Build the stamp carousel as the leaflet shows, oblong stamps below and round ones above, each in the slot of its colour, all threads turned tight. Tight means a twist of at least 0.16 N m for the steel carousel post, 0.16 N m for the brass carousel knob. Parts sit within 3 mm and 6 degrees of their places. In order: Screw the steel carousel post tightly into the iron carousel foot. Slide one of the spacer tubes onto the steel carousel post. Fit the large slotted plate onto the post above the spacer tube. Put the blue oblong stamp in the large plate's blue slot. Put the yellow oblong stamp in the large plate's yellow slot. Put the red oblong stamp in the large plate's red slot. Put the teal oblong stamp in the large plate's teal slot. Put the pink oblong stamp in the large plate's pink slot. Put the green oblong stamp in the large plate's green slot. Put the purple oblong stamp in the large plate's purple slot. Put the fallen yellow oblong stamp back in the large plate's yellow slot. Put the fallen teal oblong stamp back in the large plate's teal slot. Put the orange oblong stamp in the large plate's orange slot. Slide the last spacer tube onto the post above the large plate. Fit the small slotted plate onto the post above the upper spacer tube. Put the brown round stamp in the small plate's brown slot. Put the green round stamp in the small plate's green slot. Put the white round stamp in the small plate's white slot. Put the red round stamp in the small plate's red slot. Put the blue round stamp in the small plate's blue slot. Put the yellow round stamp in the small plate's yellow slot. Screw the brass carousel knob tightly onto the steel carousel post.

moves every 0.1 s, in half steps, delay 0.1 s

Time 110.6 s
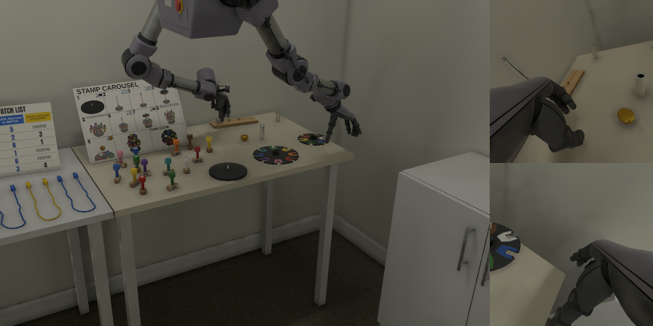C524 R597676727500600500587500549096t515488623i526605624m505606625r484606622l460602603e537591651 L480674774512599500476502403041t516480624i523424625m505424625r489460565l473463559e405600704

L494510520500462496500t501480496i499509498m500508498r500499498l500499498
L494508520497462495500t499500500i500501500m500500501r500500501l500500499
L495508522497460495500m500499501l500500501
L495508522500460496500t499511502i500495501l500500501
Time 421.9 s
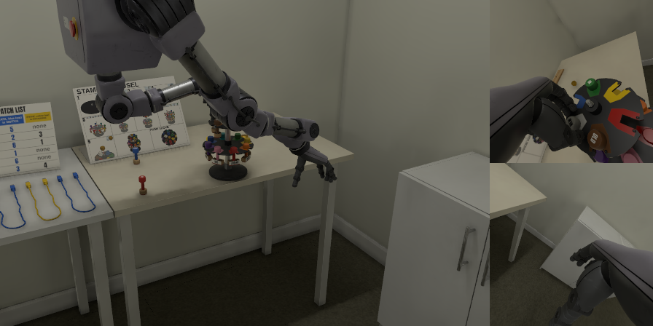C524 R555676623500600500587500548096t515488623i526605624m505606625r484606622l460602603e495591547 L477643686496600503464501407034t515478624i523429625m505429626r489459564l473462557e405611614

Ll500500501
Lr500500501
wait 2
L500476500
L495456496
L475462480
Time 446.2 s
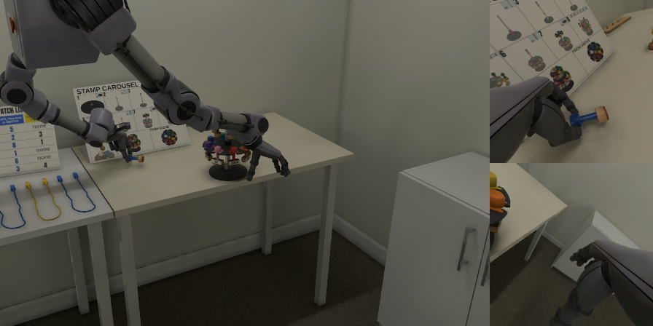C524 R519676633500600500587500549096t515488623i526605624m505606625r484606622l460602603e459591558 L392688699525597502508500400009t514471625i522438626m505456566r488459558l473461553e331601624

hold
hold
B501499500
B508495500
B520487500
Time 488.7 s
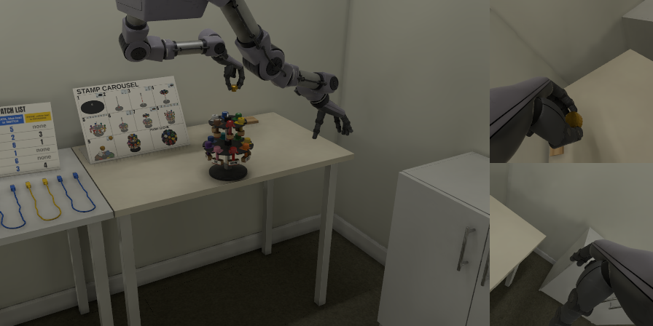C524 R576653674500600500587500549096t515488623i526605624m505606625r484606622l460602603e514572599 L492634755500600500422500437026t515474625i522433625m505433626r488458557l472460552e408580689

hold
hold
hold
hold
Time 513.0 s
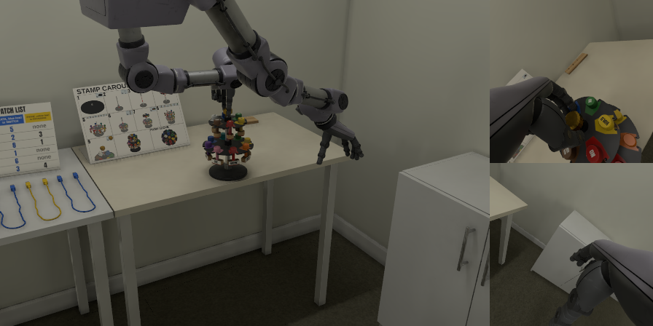C524 R571650611500600500588500548096t515488623i526605624m505606625r484606622l460602603e511566536 L487636683501600499522499402037t515479624i523427626m505427625r489460566l473462560e427585606

L501500502500392504500
L501498502499392503500
L501496502501396502500
L500498500501414502500
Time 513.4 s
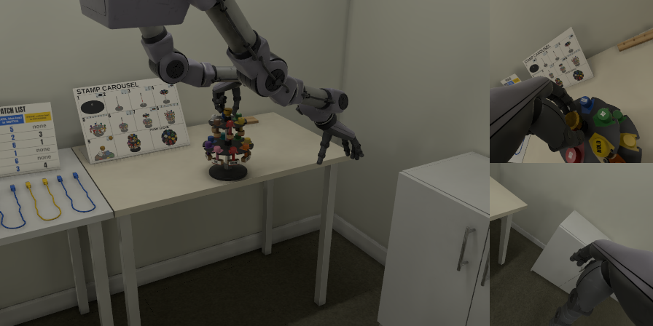C524 R571650611500600500588500548096t515488623i526605624m505606625r484606622l460602603e511566536 L487637683501600500579499439037t515479624i523427626m505427625r489460566l473462560e447580613

L500498500499438503500t500498500i500503500m500502500
L500498500498464501500t500495500i499506500m500505500
L500498500i499506500
Lt500496500i499506500m500505500
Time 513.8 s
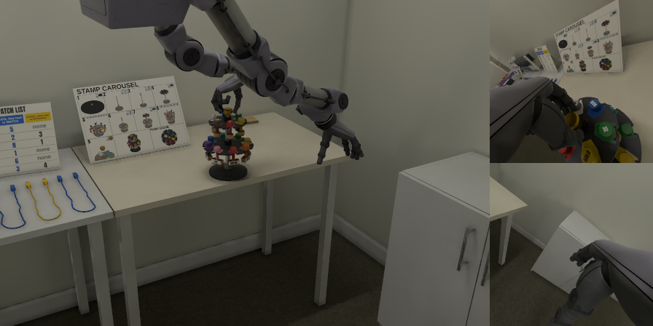C524 R571650611500600500588500548096t515488623i526605624m505606625r484606622l460602603e511566536 L488636684500600500599500483031t515476624i522431626m505430625r489460566l473462560e458573620

Lt500499500i499507500m500505500
Lt500501500i500502499m500505500
Lt500498500i500503499m500501500
Lt500493498i500504498m500501499r500500499l500500499
Lt501488497i499506498m500502498r500500497l500500497
Lm500504498
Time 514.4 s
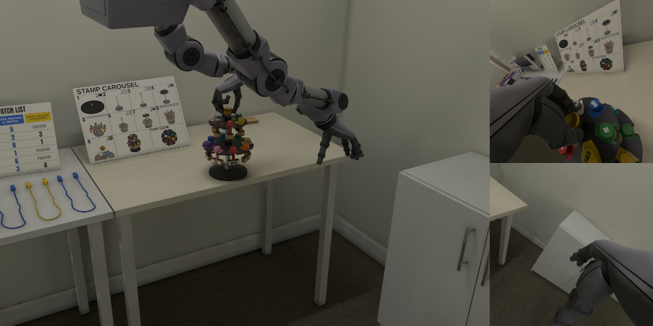C524 R571650611500600500588500548096t515488623i526605624m505606625r484606622l460602603e511566536 L487636683500600500599500483026t515475624i522434625m505433625r489460566l473462559e458573621

Lt501490498i499507499r500500497
Lr500500497l500500498
Ll500500498
Lr500500497l500500498
Lr500499497l500500498
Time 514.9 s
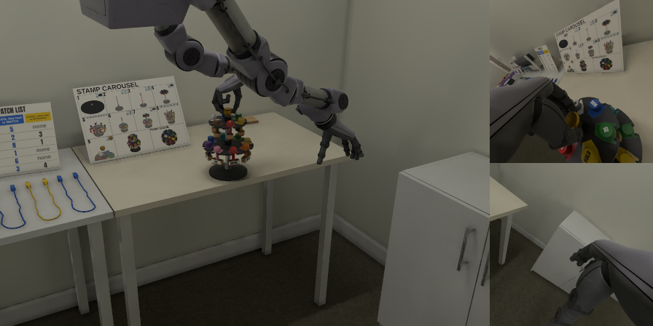C524 R571650611500600500588500548096t515488623i526605624m505606625r484606622l460602603e511566536 L487636683500600500599500483025t515474624i522434626m505434625r489460561l473462556e458573621

L500500500500504500500
L502500499500522500500r500499498l500499498
L502500499500544500500
L502500499500572500500r500499498l500499498
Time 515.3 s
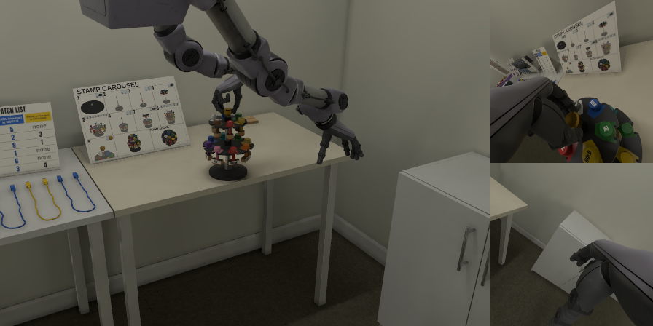C524 R571650611500600500588500548096t515488623i526605624m505606625r484606622l460602603e511566536 L487636683500600500597500476025t515474624i522434626m505434625r488459558l473462554e457574619

L502502499500596500500
L499502498500606500500
L499500498500608500500t500489498i499508498r500499499l500499499
L499500498500606500500m500504499
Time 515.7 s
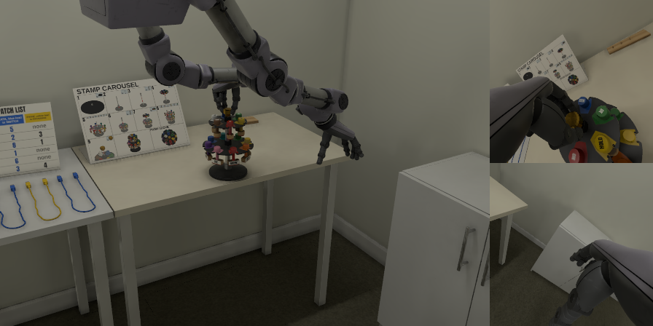C524 R571650611500600500588500548096t515488623i526605624m505606625r484606622l460602603e511566536 L488636683500600500564500423025t515474624i522434626m505434625r488458556l472461552e442582610

L499502498501608497500
L500502500501608497500
L499502498499608498500
L497502499499606498500
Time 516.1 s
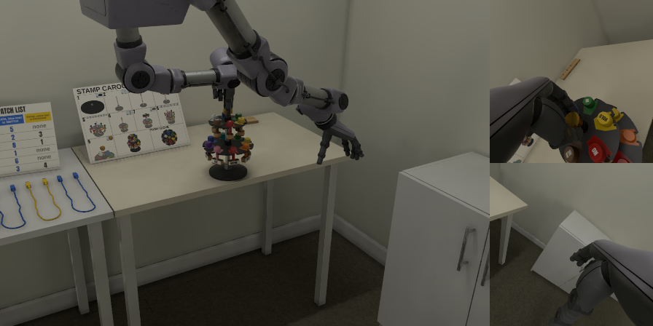C524 R571650611500600500588500548096t515488623i526605624m505606625r484606622l460602603e511566536 L488636683500600500490500400025t515474624i522434626m505434625r488457556l472460551e422585607

L497502499499606498500
L497502499499608498500
L498502501499608498500
L498502501497606499500
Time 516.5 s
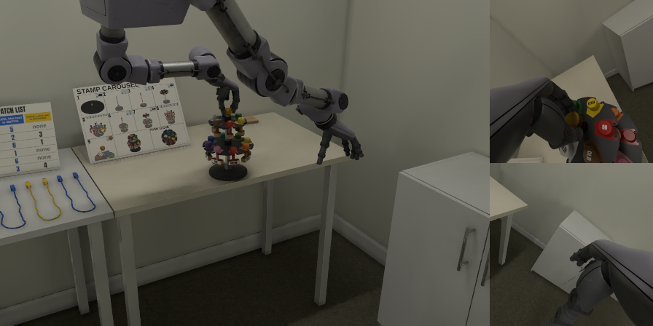C524 R571650611500600500588500548096t515488623i526605624m505606625r484606622l460602603e511566536 L488636683499600500423500437025t515474624i522435626m505434625r488457556l472460551e405580617

L497502502497606499500
L497500502497606499500
L497500502497606499500
L499500503497608499500
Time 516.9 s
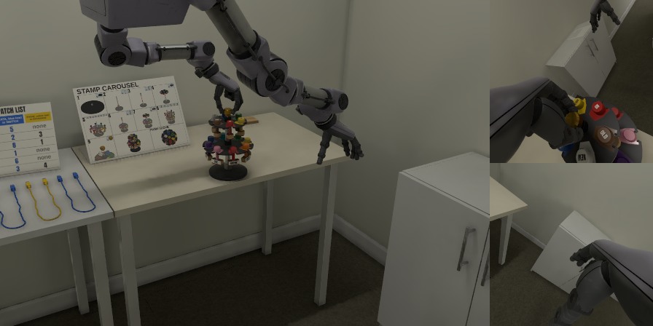C524 R571650611500600500588500548096t515488623i526605624m505606625r484606622l460602603e511566536 L487637683499600501401499510025t515474624i522435626m505434625r488457556l472460551e405571634

L499500503497608499500
L499500503498608501500
L499502503499608503500
L499502503499606503500
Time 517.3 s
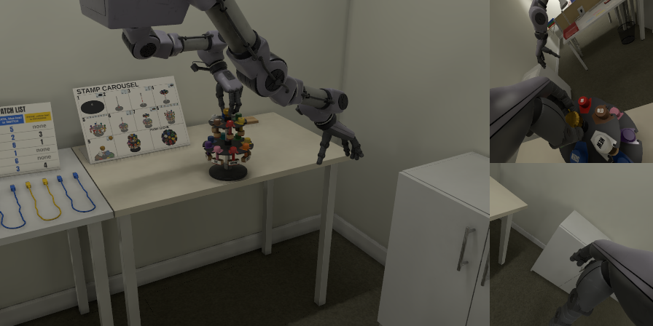C524 R571650611500600500588500548096t515488623i526605624m505606625r484606622l460602603e511566536 L487637683501600501437499578025t516473624i522434626m505434625r488457556l472460551e427568642

L501500502498604504500
L503498501498586504500
L502496499499562503500t499494498i500507498m500504499
L501496497499536503500t500498499i500502499m500502499
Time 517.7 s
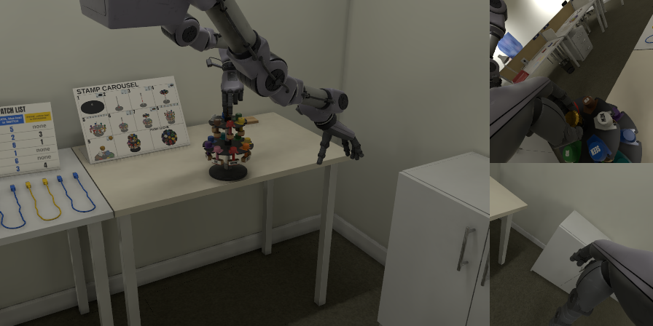C524 R572650611500600500588500548096t515488623i526605624m505606625r484606622l460602603e511566536 L487637683501600500504499600024t516472624i522434626m505433625r488457556l472460551e455557644

Lt500501500i500499500m500499500
hold
L500498500i500499500
Lt500501500i500499500m500499500
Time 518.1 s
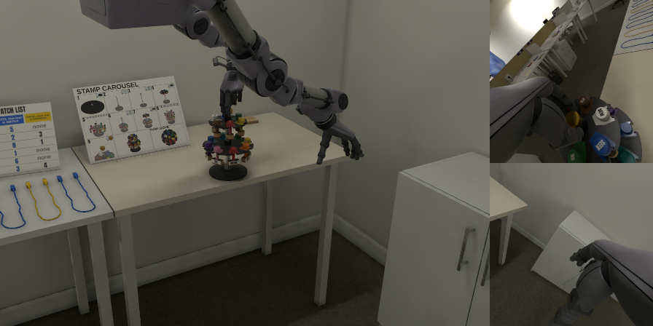C524 R571650611500600500588500548096t515488623i526605624m505606625r484606622l460602603e511566536 L487637683500600500520500598028t516475624i522432626m505432625r488457556l472460551e461554644

Lt500502500i500497500m500497500
Lt500506500i501493500m500495500r500501503l500501502
Li501495499r500502506l501502505
Lt499503500m500498500r500503507l501503506
